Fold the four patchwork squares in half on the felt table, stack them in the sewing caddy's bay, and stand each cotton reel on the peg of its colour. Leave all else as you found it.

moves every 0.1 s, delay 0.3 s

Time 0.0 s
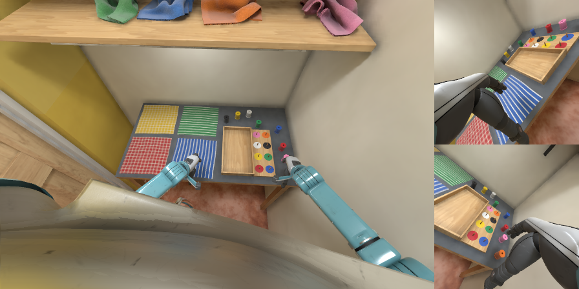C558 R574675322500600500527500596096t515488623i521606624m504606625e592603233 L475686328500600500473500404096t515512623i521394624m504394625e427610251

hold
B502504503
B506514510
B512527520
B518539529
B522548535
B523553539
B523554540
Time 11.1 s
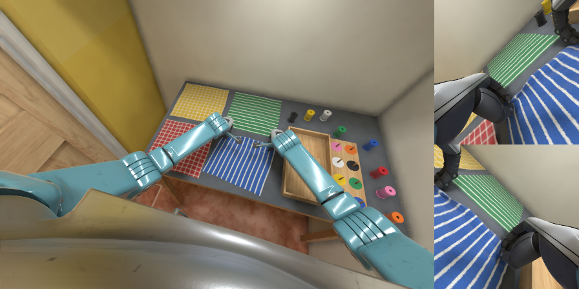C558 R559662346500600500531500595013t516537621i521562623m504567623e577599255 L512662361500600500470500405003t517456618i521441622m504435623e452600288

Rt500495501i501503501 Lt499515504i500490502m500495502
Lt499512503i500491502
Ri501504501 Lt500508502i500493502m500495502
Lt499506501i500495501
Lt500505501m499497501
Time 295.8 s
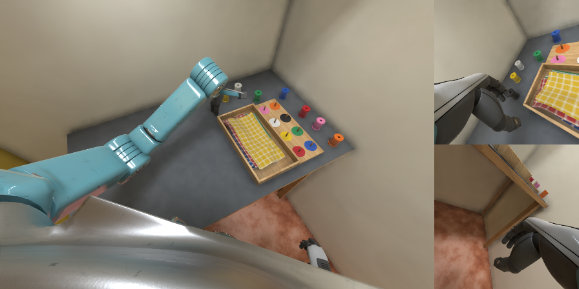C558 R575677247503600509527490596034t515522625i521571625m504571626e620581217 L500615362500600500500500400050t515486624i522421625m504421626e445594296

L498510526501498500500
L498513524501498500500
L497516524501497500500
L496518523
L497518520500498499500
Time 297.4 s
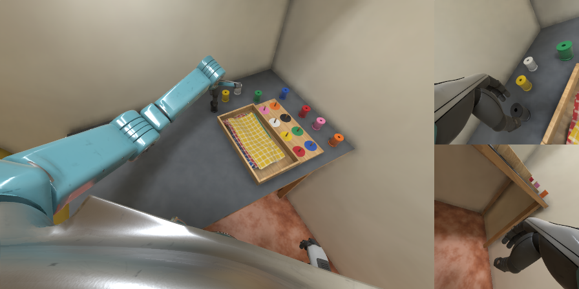C558 R575677247503600509527490596034t515522625i521571625m504571626e620581217 L498629386500600500508500400050t515486624i522421625m504421626e452584306

L500513500
L500513501
L499511501
L500508500
L500504500
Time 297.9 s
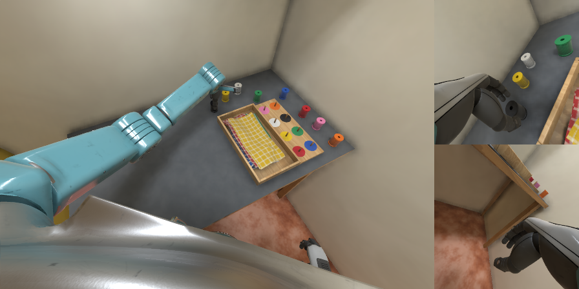C558 R575677247503600509527490596034t515522625i521571625m504571626e620581217 L498634387500600500508500400050t515486624i522421625m504421626e453584305

hold
L500500500
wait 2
Lt501495500i500505500m500505500
hold
Lt500495500i500505500m500505500
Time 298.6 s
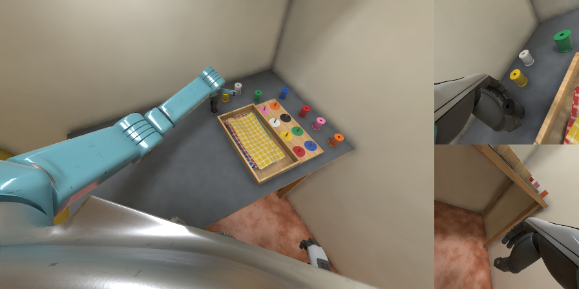C558 R575677247503600509527490596034t515522625i521571625m504571626e620581217 L498637387500600500508500400050t515486624i522421625m504421626e454585304

Lt500496500i500505500m500505500
Lt500496500i500505500m500505500
Lt500496500i500505500m500505500
Lt500496500i500505500m500505500
Lt500495500i500505500m500505500
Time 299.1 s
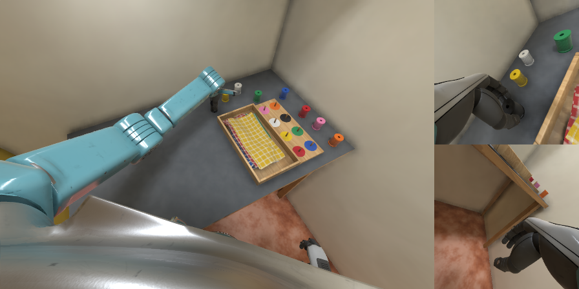C558 R575677247503600509527490596034t515522625i521571625m504571626e620581217 L498637387500600500508500400037t515480624i521427625m504428626e454585304

Lt500495500i500505500m500506500
Lt500498499i500501499m500501499
Lt500494499i499503499m500501499
Lt501489497i499505498m500502498
Lt501489498i499506499m500503499
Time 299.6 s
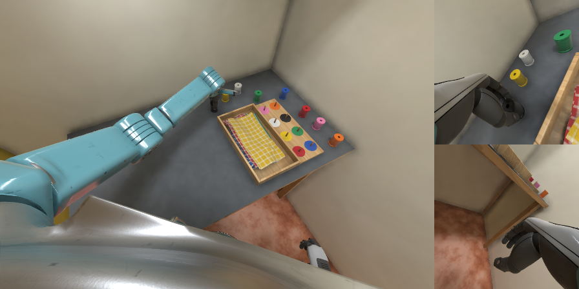C558 R575677247503600509527490596034t515522625i521571625m504571626e620581217 L498637387500600500508500400028t515477625i522433626m504434626e454585304

Lt501489498i500507499m500505499
hold
hold
hold
L500497500
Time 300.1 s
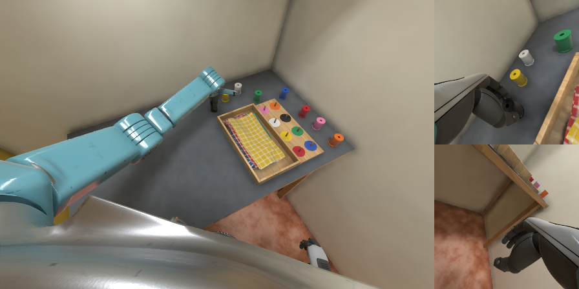C558 R575677247503600509527490596034t515522625i521571625m504571626e620581217 L498637387500600500508500400027t515475624i521433626m503433626e454585304

L500492500
L500485499
L500480497
L500478493
L499479489
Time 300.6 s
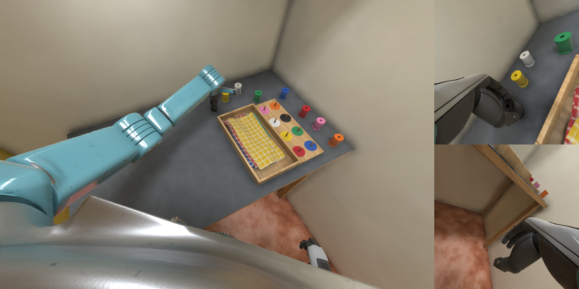C558 R575677247503600509527490596034t515522625i521571625m504571626e620581217 L498635387500600500508500400027t515476624i521434626m503434626e454585305

L500481483
L500483477e487507495
L499487474
L498491473
L497494473499500500500
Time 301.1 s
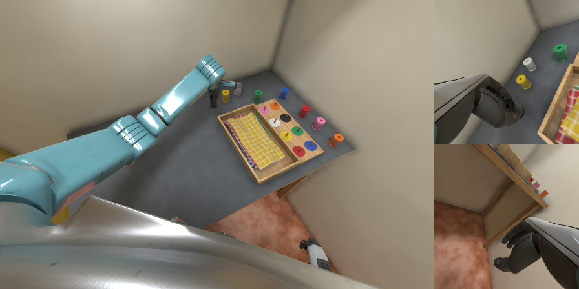C558 R575677247503600509527490596034t515522625i521571625m504571626e620581217 L498624381500600501508501400027t515476624i521434626m503434626e450586304

L497495474
L496496474
L495498474
L494499474
L494499477
